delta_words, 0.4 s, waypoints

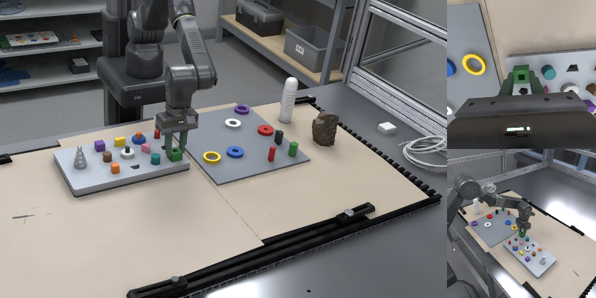R -50 843 1288, 0 100 1, -86 0 -51, 32. Base. Camera 1732, 6 54 84, 99 -10 0

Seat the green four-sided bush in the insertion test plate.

R down 12 tipaway 0 close 32 B500500500
